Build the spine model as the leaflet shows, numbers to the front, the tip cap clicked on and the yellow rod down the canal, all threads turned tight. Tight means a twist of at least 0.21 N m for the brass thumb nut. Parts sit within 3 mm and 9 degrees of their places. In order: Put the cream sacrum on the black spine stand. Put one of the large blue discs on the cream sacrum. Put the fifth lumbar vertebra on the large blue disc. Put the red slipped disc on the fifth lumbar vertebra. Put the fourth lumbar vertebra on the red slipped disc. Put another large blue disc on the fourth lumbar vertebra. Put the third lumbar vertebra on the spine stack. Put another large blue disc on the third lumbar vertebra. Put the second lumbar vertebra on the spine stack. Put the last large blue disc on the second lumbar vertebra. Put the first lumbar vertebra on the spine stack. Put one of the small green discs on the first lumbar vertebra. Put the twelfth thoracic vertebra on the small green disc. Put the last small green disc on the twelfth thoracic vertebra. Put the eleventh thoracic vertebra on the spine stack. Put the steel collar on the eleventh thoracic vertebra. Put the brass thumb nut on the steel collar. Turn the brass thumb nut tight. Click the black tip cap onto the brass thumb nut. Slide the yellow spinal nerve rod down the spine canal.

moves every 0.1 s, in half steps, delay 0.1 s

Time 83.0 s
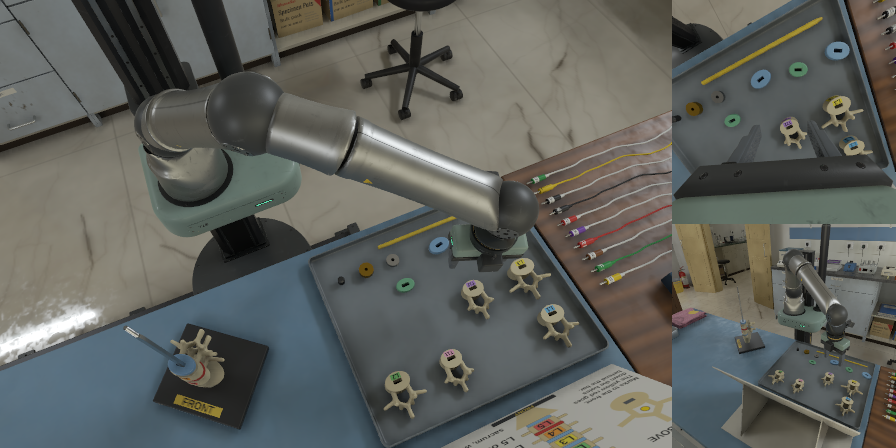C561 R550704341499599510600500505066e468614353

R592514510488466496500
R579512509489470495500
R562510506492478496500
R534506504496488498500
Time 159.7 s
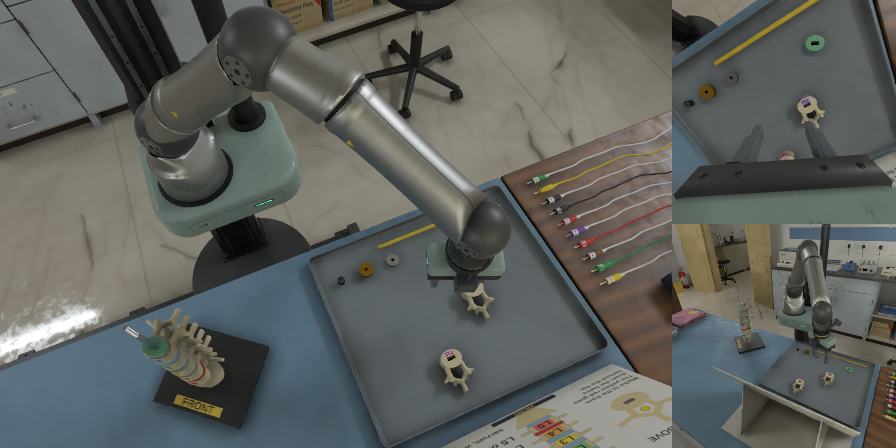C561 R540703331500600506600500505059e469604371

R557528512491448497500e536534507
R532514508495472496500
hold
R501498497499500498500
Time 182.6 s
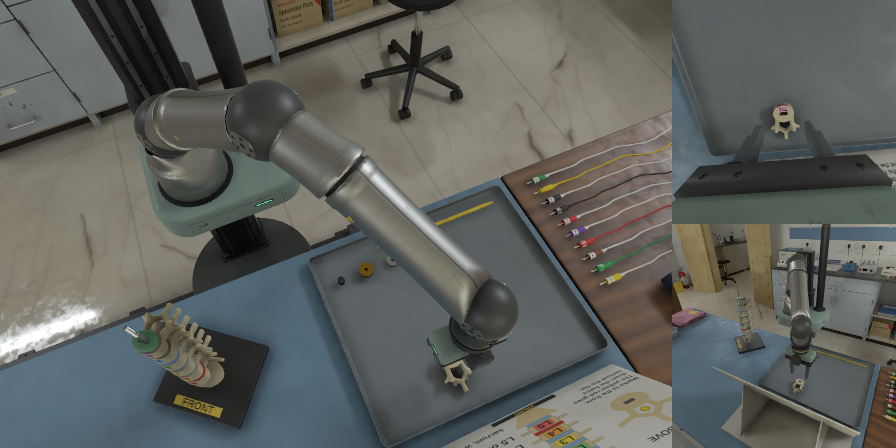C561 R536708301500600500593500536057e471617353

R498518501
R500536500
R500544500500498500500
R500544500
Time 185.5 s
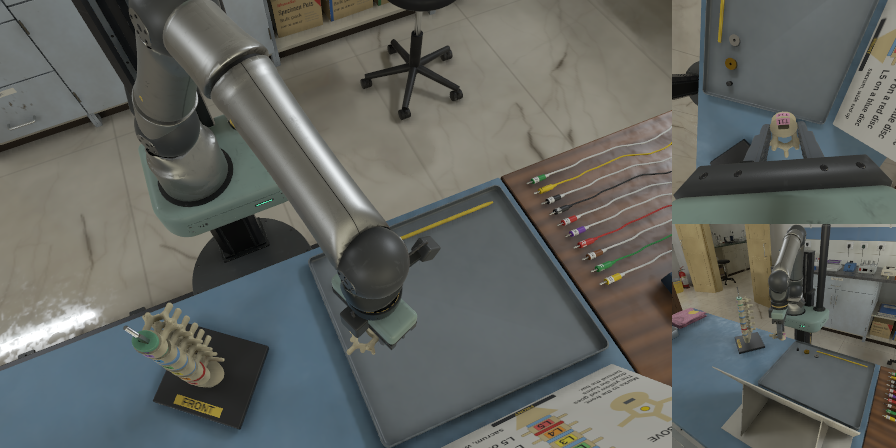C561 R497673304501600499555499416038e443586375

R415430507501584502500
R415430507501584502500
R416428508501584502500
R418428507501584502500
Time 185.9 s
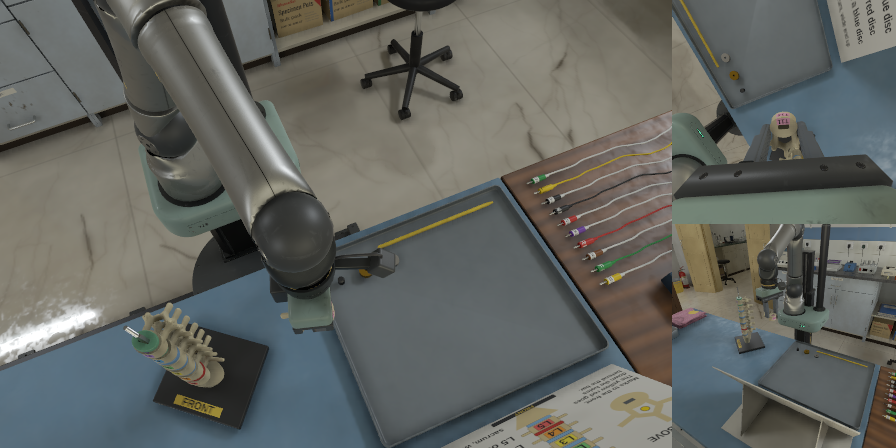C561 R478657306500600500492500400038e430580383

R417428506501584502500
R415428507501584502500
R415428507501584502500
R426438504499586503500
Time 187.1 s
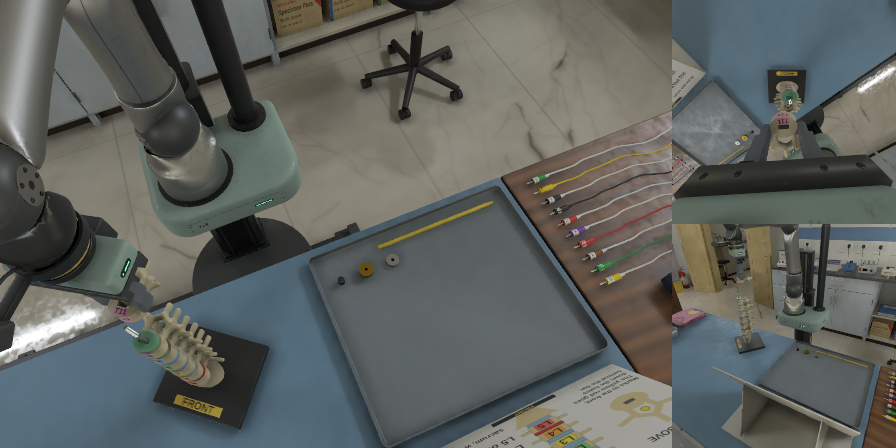C561 R428631297500600501403500526038e417577386

R491514494
hold
hold
R502502499
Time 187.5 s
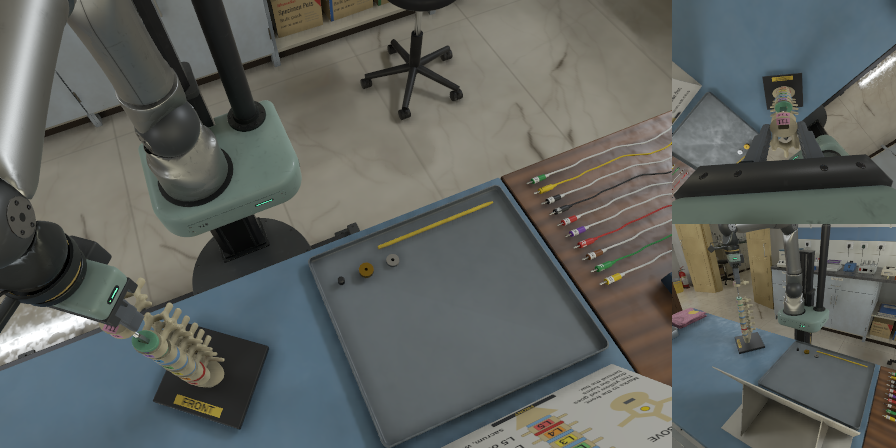C561 R426634296500600500404500528038e417577386

R502504499
R502506499
R500508500
hold
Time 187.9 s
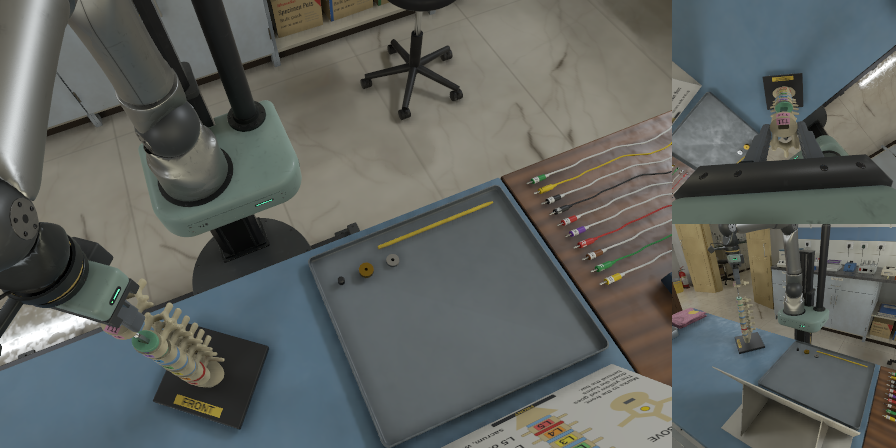C561 R427635296500600500404500528038e417577386

hold
hold
R500520500
R500540500
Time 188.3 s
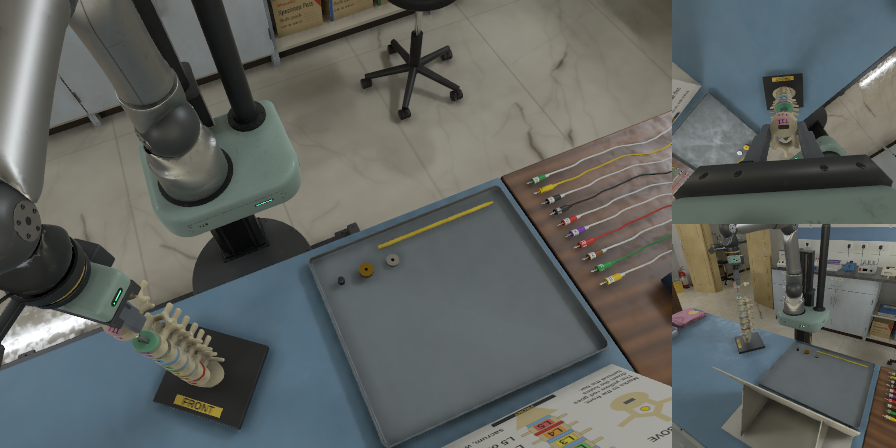C561 R426637296500600500404500528038e417577386

R500548500
R498546501
R498538501e511502498
R500528500
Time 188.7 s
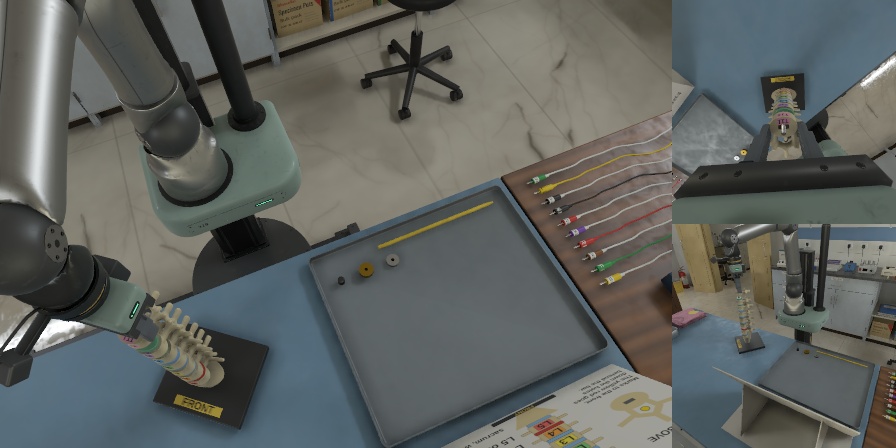C561 R426647296500600500404500528038e418578385

R501514502
R498504501
hold
hold
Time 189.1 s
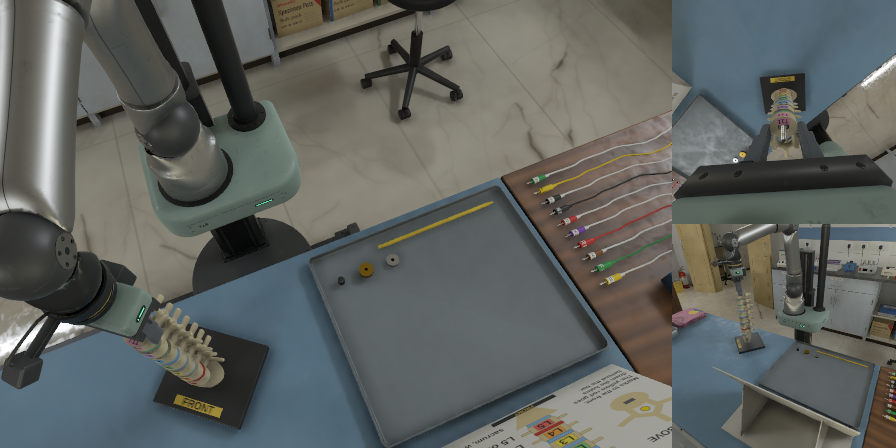C561 R426649296500600500404500528038e419578385

R500500500500500500513
hold
hold
hold
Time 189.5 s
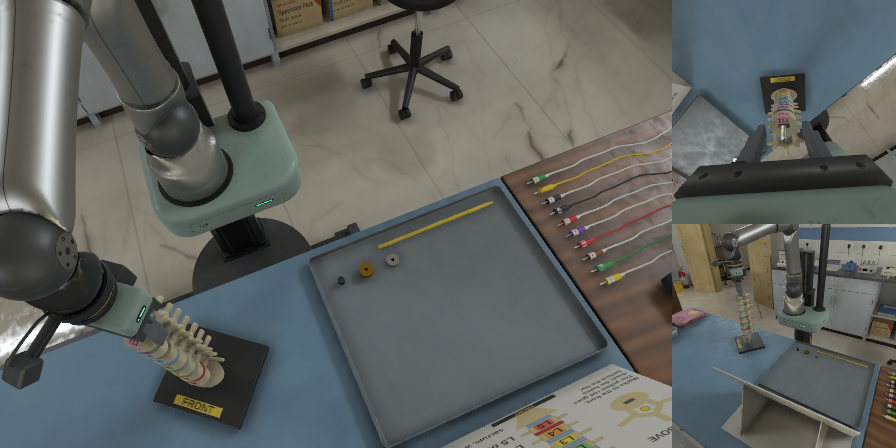C561 R426649296500600500404500528051e419578385

R500484500
R500456500
R508444504
R526450514500498500500
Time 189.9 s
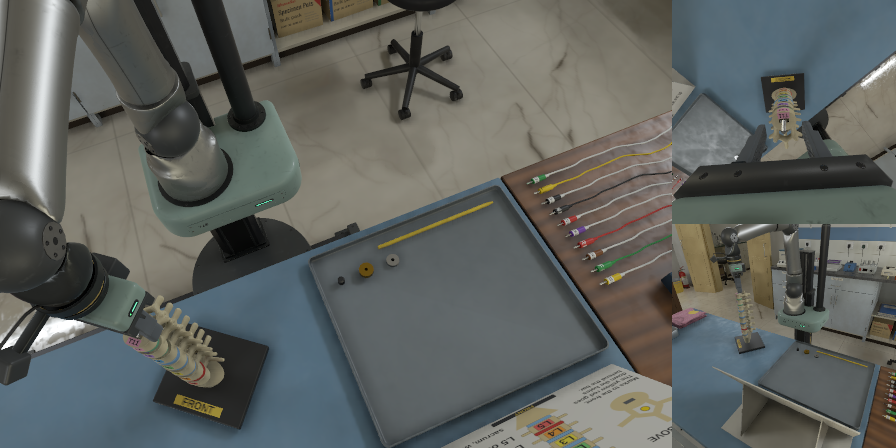C561 R427642297500600500404500528051e418577386

R547480526500494500500
R563524537500492500500
R572552543500492500500
R576556545500490500500
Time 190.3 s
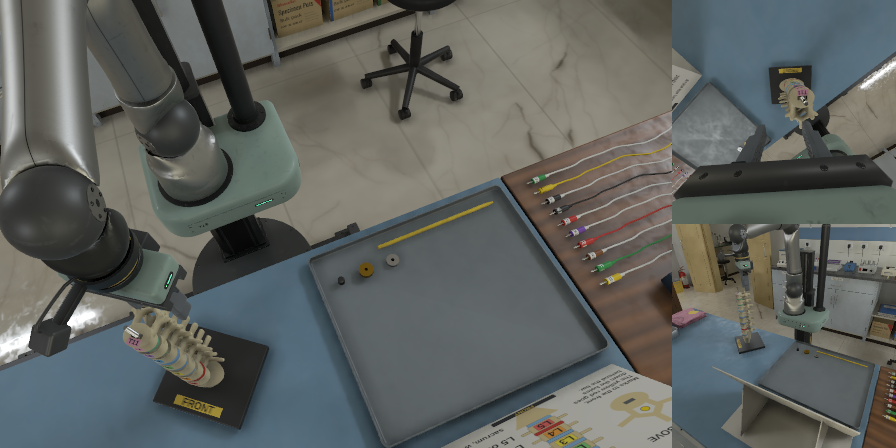C561 R440644304500600500403500523051e415577390

R576556545502490499500
R576558545502492499500
R574560544500492500500
R570560547500488500500
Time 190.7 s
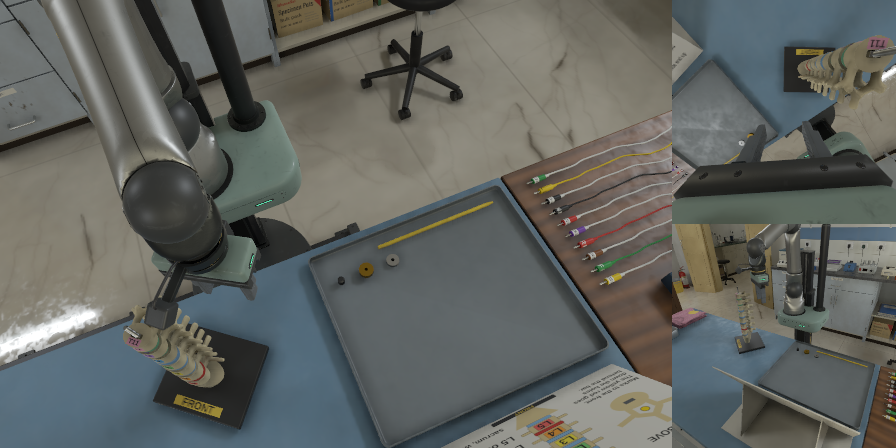C561 R457657314500600500401500516051e417577391

R570562547500484500500
R567564546499480498500
R567566546501478497500
R567566546502480499500
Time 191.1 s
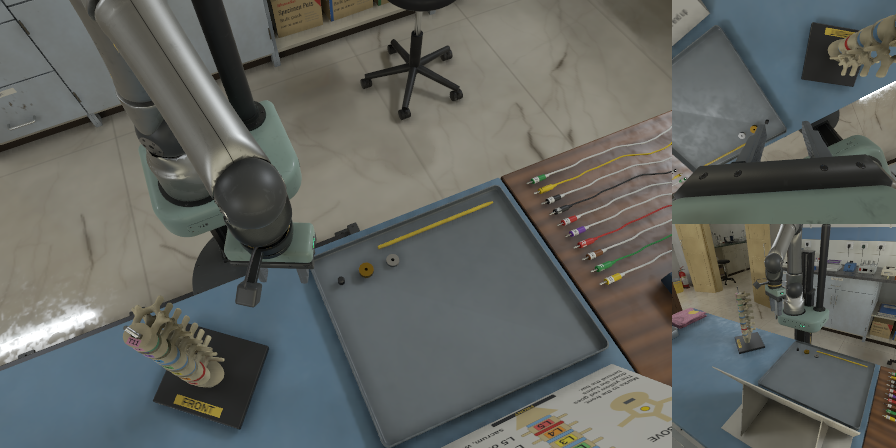C561 R471670323500600500400500504051e421577391

R567566546500482500500
R566566547500482500500
R565564546499482498500
R567566546499482498500e559516498
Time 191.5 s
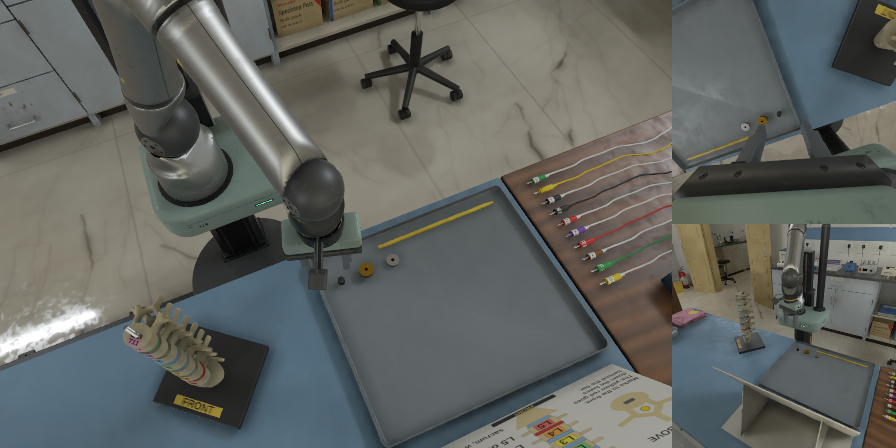C561 R488687334500600500401500487051e434580389

R567564546500482500500e565520500
R567564546500482500500e564524498
R566566544501482497500e564526498
R565566546501482497500
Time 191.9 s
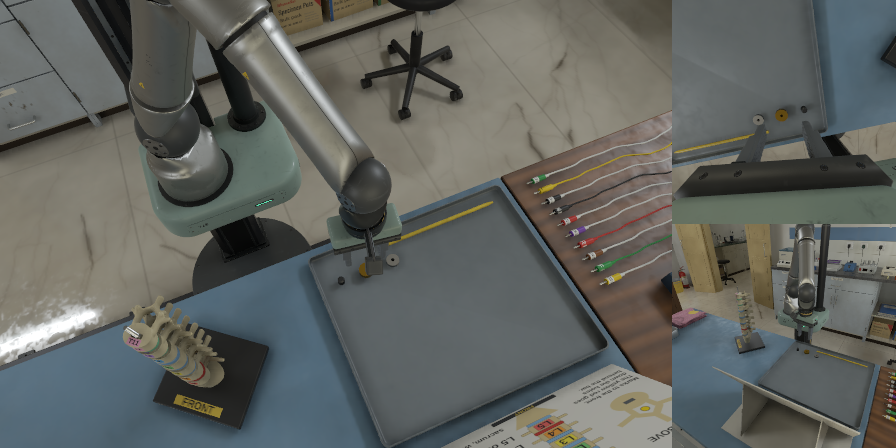C561 R503702345500600500404500474051e449585388

R560558542500484500500
R547544534500486500500
R529528521
R513512508501496497500
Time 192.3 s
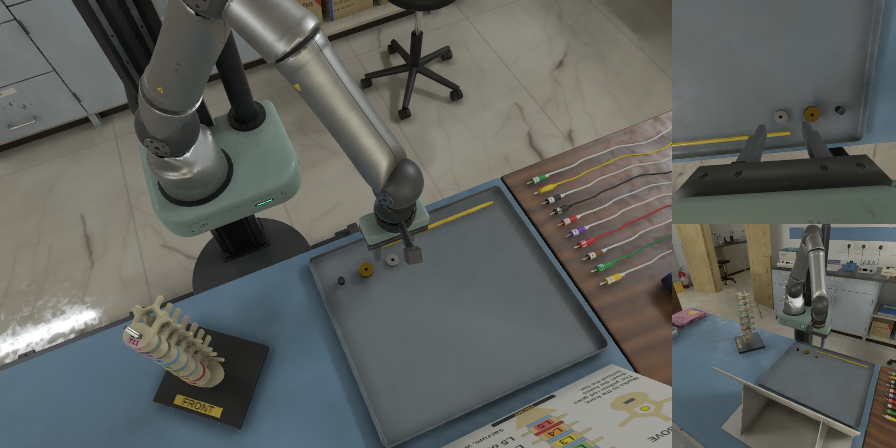C561 R513711352499600500407500464051e458590388

hold
R499500498500500500500
R500500500
hold
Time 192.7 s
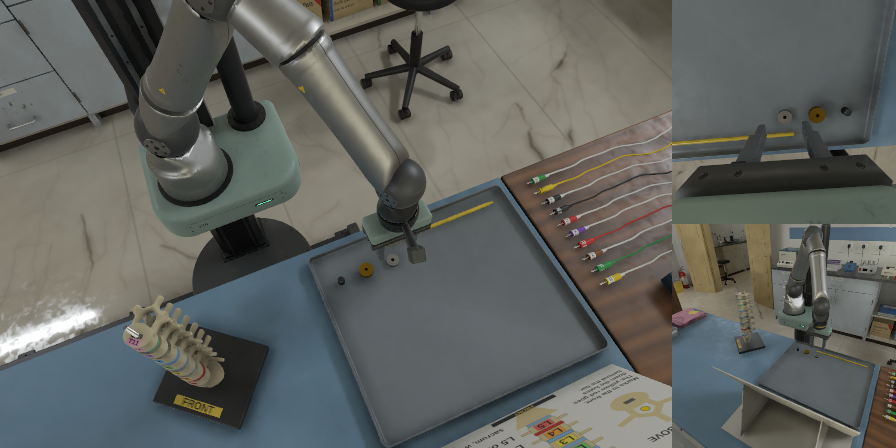C561 R514712352500600500407500464051e459591388

R500510500500500500489
R498528501
R498540501
R498544501
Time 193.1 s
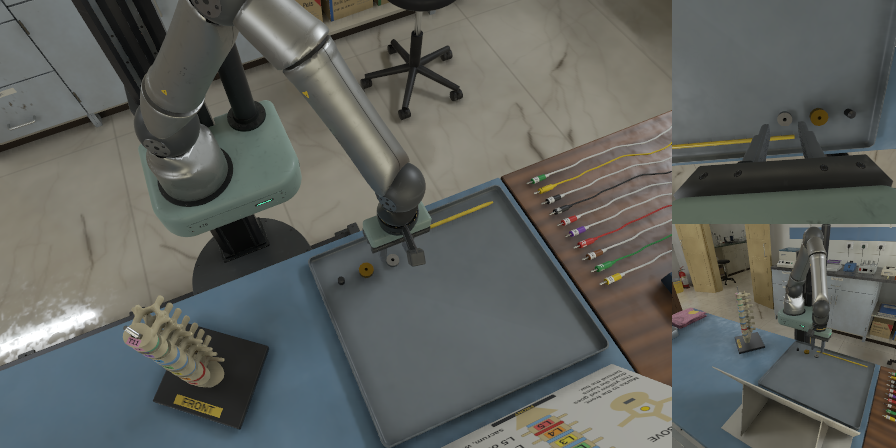C561 R513718352500600500407500464040e462593387

R500540500
R500534500
R498522501
hold
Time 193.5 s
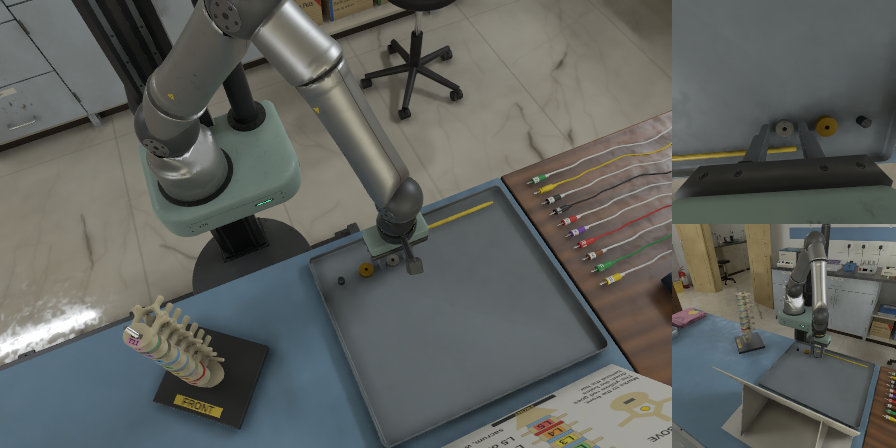C561 R513725352500600500407500464040e466596385

R500502500
hold
hold
R500498500500500500460
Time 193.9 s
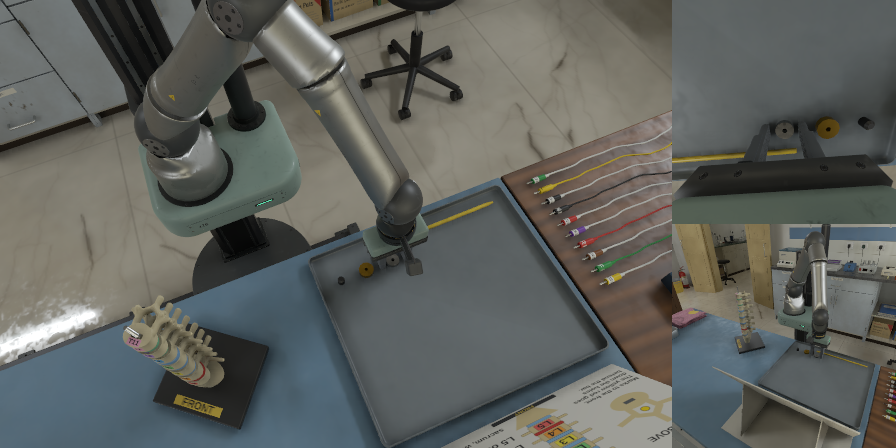C561 R513725352500600500407500464040e466596385

hold
R500500500
hold
R499486498
R499458498
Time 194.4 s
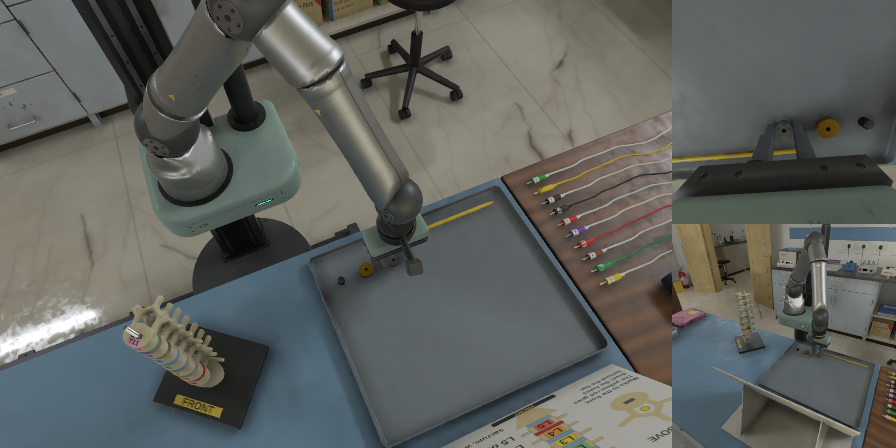C561 R513725352500600500407500464025e466596385

R492432496
R482420488
R468418478
R454424468
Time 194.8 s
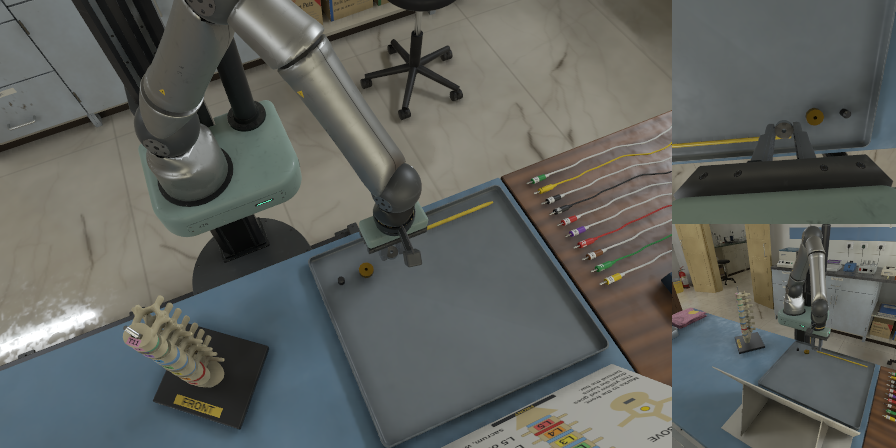C561 R511710350500600500407500464025e454588388

R443430459
R438432455
R438432455
R438434455
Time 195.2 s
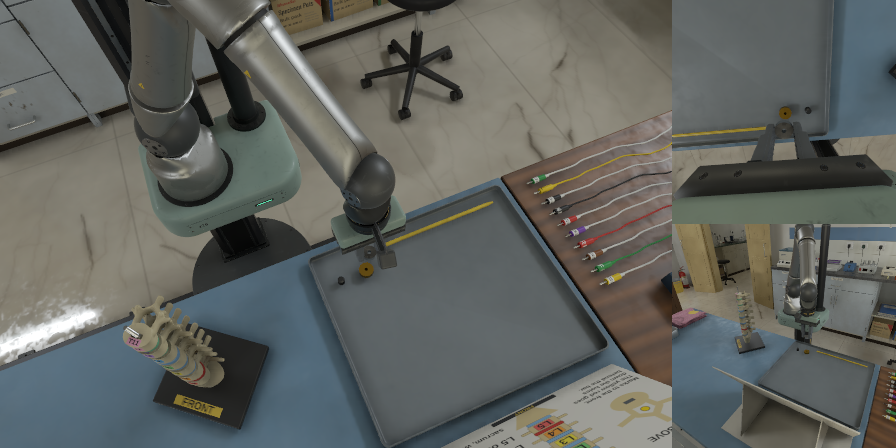C561 R498694341500600500407500463025e439581388

R437434453
R437432453
R438432455
R438434455
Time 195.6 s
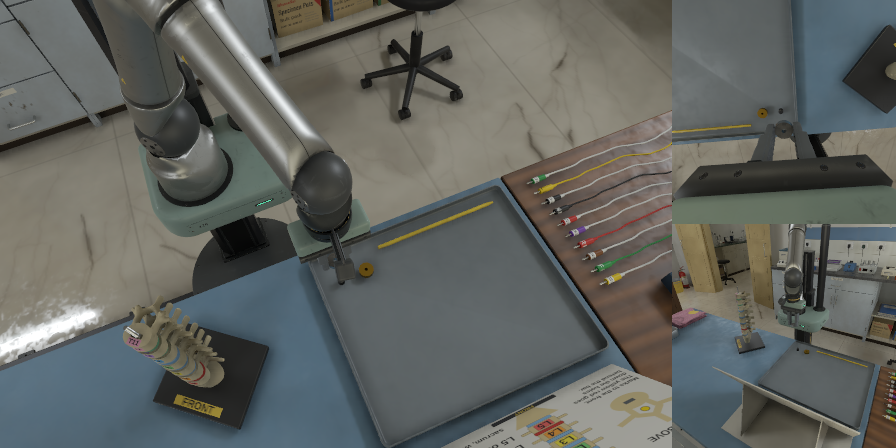C561 R485680332500600500407500464025e430579389

R438434455
R437434453
R435434454
R438434455
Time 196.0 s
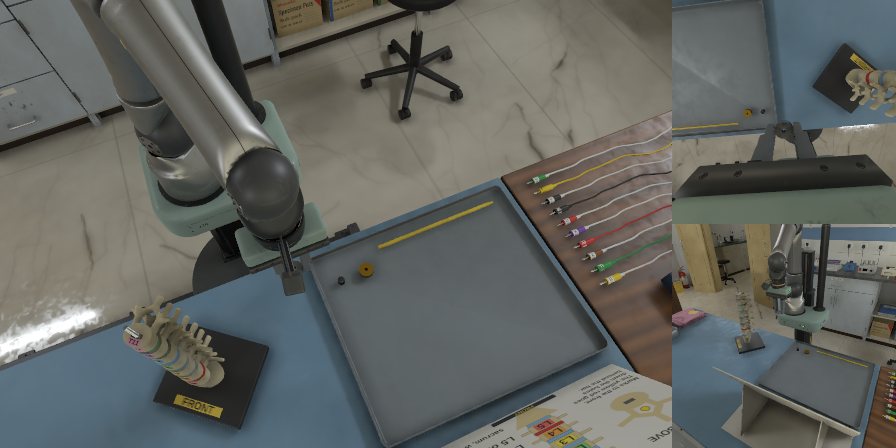C561 R469663321500600500407500464025e419577391

R438432455
R437434453
R437434453
R438434455
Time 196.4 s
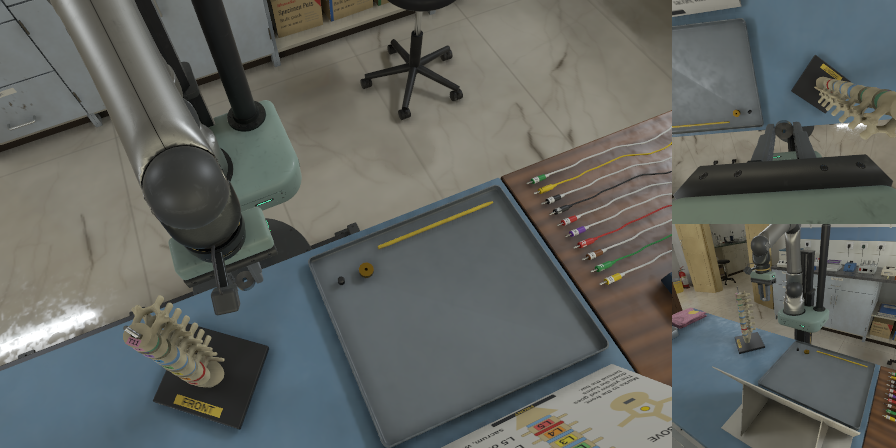C561 R455648311500600500407500464025e416576391

R436434456
R433438454
R428454454
R418480457
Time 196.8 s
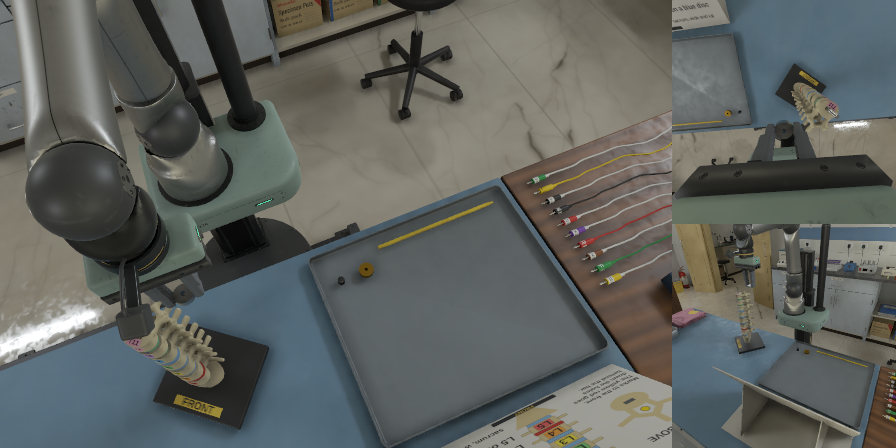C561 R440634301500600500407500464025e417577388

R426506466
R452530479
R477530491
R491516497
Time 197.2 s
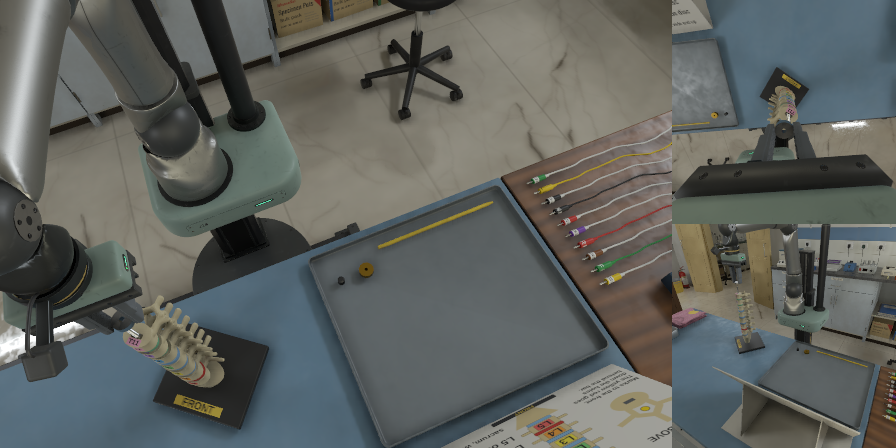C561 R426637295500600500407500464025e417578385

hold
hold
hold
R503502501
R503504501
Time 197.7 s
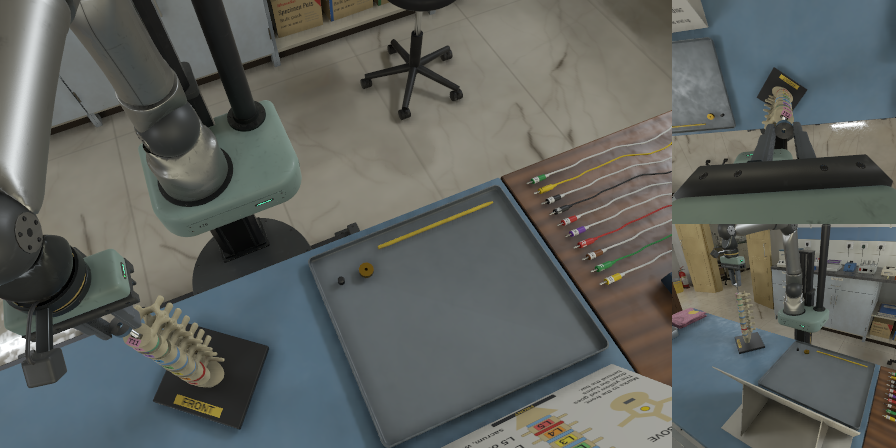C561 R426638295500600500407500464025e417578385

R500506500
R500508500
hold
hold
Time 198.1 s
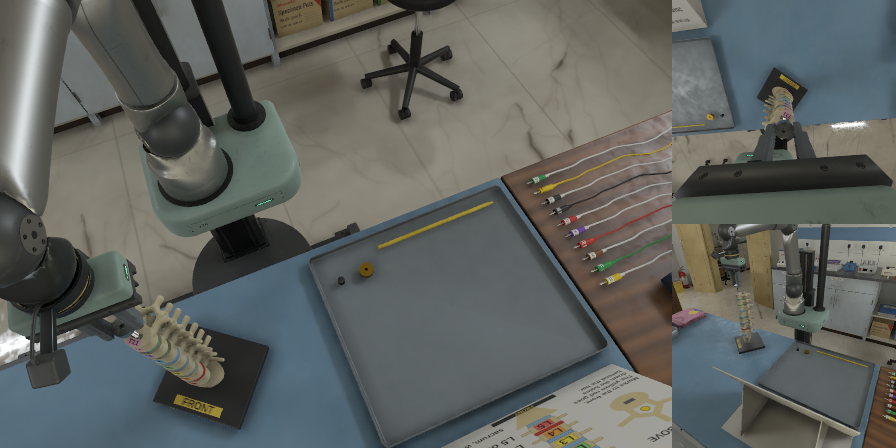C561 R426639295500600500407500464025e417578384

hold
R500514500
R500530500
R500536500
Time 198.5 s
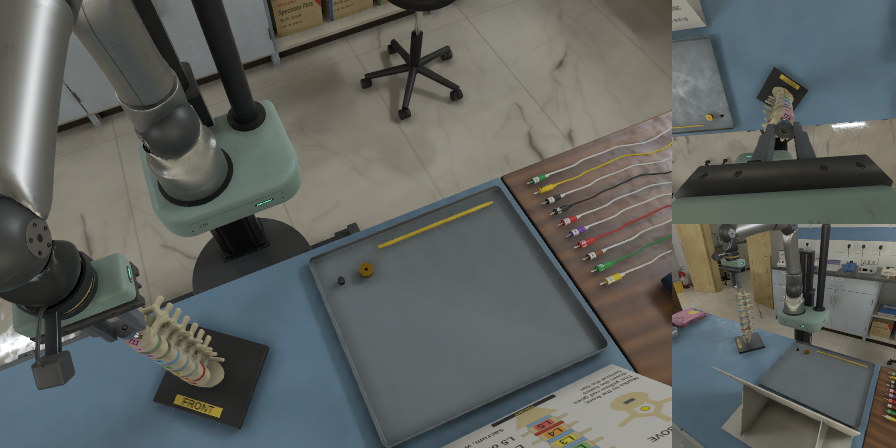C561 R426643295500600500407500464025e417578384

R500530500
R500518500
hold
hold
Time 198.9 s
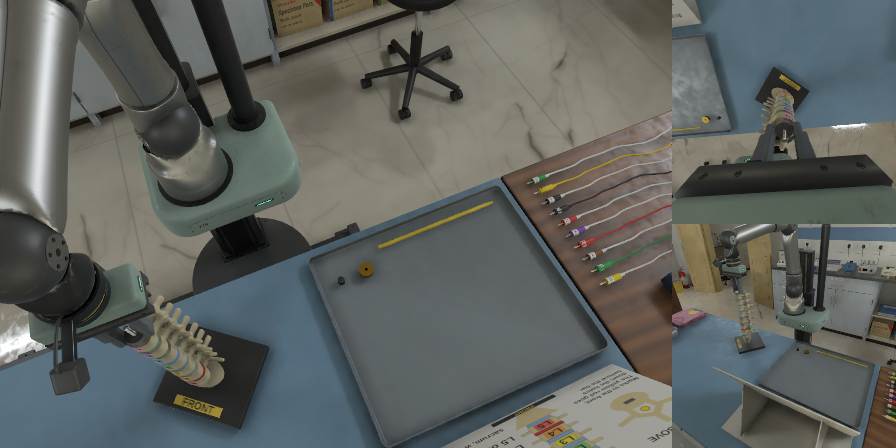C561 R426647295500600500407500464025e418578384

hold
R500500500500500500523
hold
hold
hold
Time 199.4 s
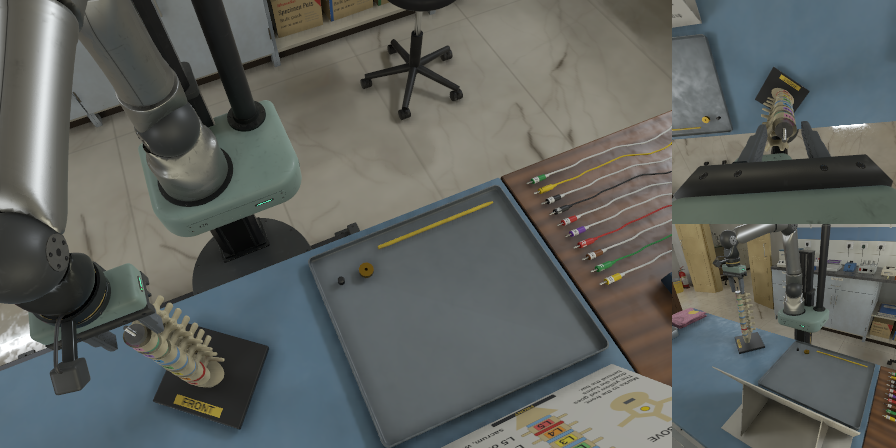C561 R426647295500600500407500464048e418578384

R500484500
R500456500
R505446511500496500500
R515456529500490500500
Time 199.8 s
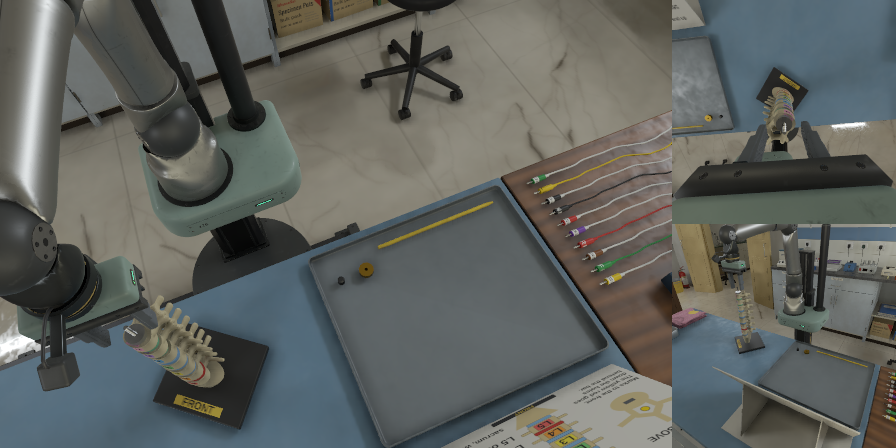C561 R427639296500600500407500462048e417577385

R529480553500484500500
R540510574500476500500
R546528585500474500500
R547532587502474499500e442500546
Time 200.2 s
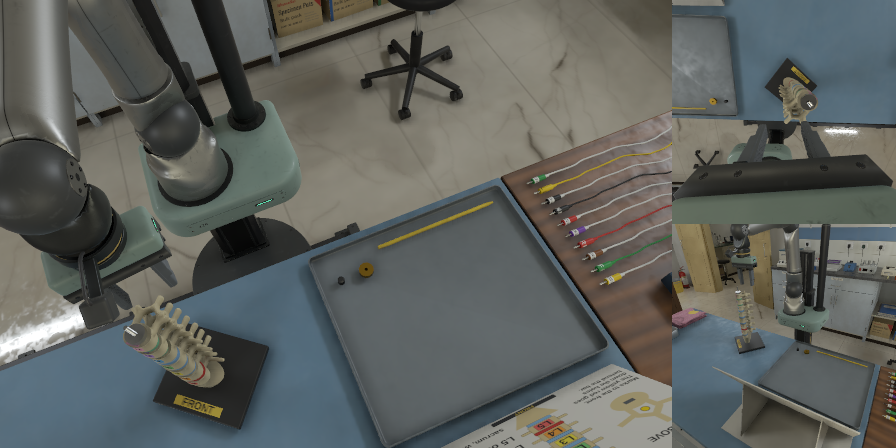C561 R435640311500600499415499448048e407576397

R550536582502474499500
R555546574500476500500
R556552561500476500500
R555554545502472499500
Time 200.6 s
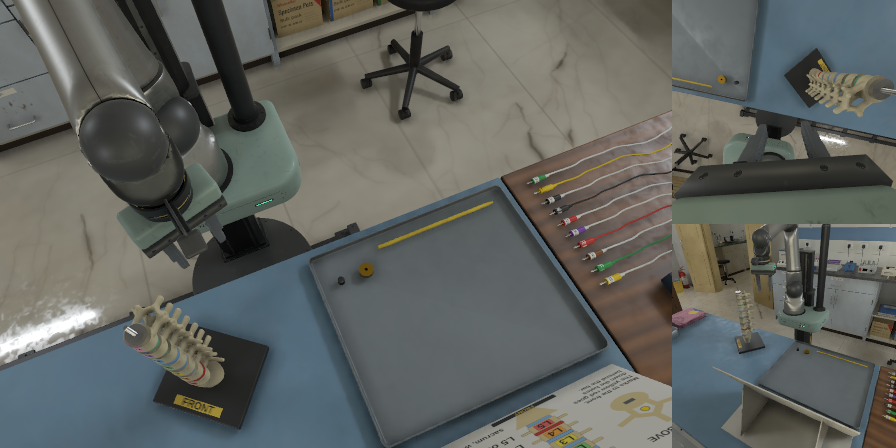C561 R447650327500600499426499432048e399576402

R555560531502468499500
R558566526500468500500
R562572523500470500500
R563576522502472499500
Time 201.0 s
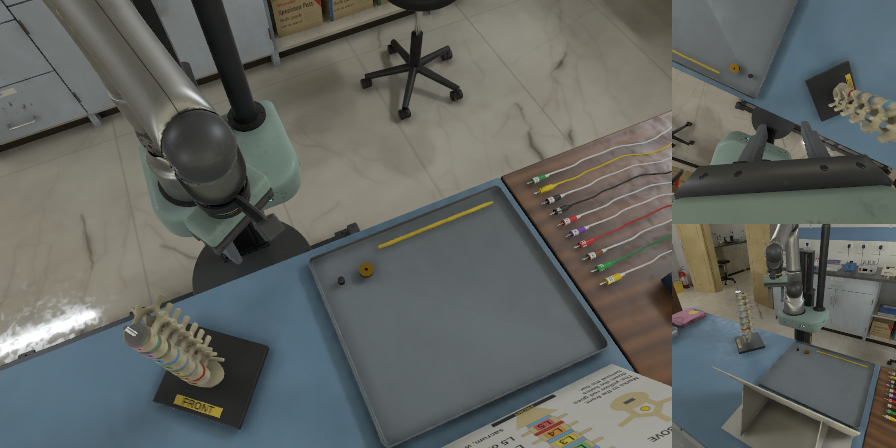C561 R460664333500600500445500417048e406576399

R566578523502472499500
R566576523499472498500
R566576523499470498500
R565576524500470500500
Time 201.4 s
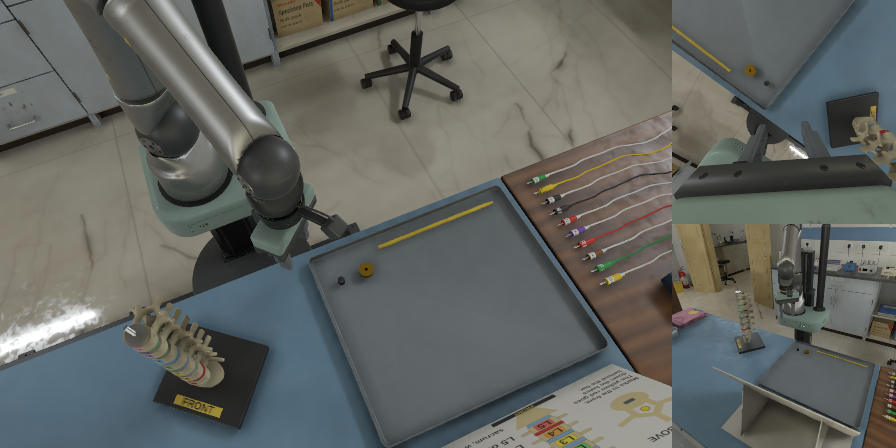C561 R475682338500600500465500406048e420577393

R565578524500472500500
R565578524499472498500
R565576521499472498500
R566574523502472499500
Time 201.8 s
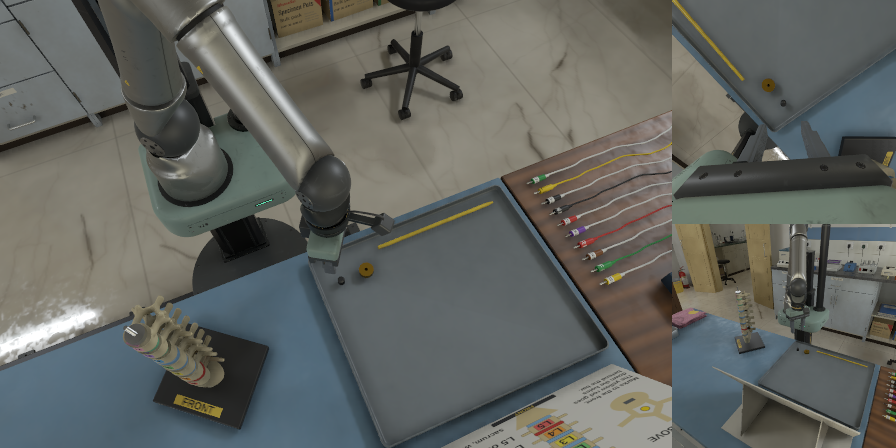C561 R489699343499600500486500401048e438581387

R559568520502474499500
R546554515499480498500e557526491
R528534510499488498500
R513512505
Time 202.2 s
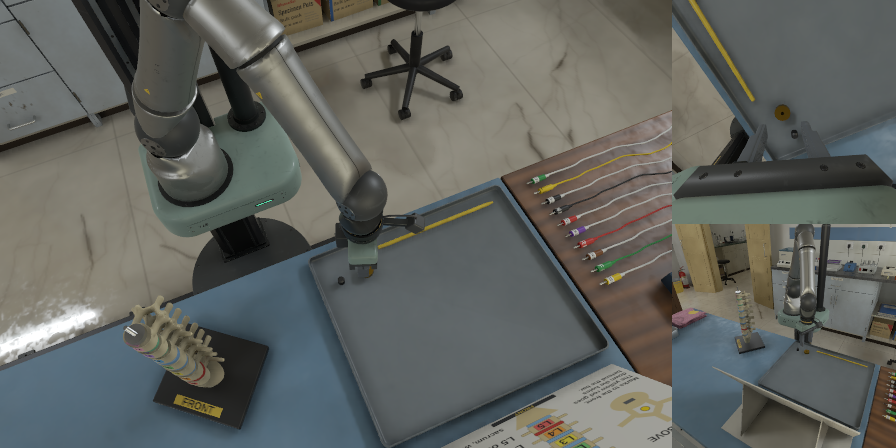C561 R500712347499600500502500400048e451587384

hold
R498500501
hold
R499510498500500500496
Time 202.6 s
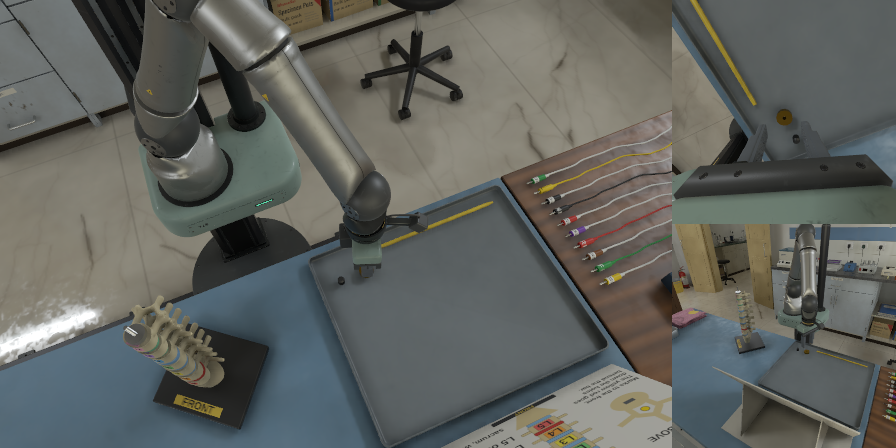C561 R500712347500600500502500400048e451587384

R499528498
R500542500
R498544501
R498540501
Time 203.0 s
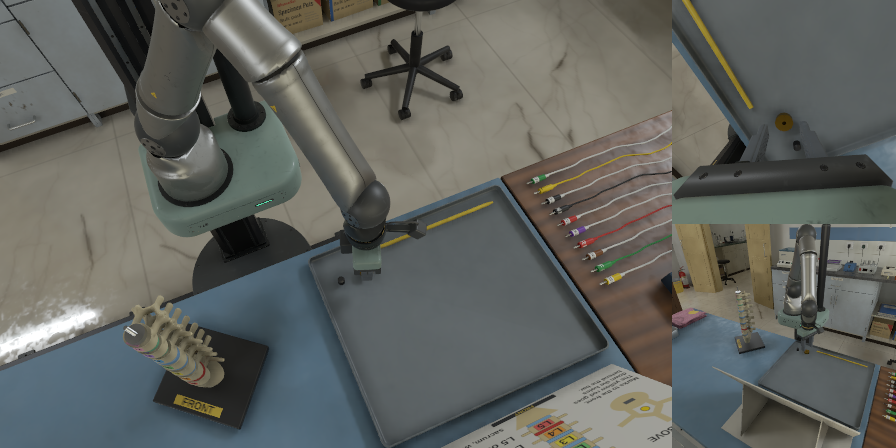C561 R500720347500600500502500400044e456590381

R500534500
R500522500
hold
hold
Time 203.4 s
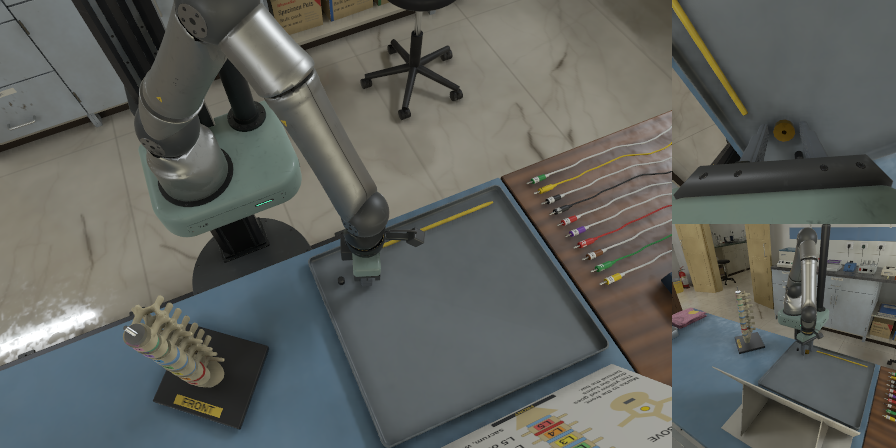C561 R500725347500600500502500400044e459593380

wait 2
R500500500500500500460
R500500500500500500460
R500500500500500500460
R500500500500500500490
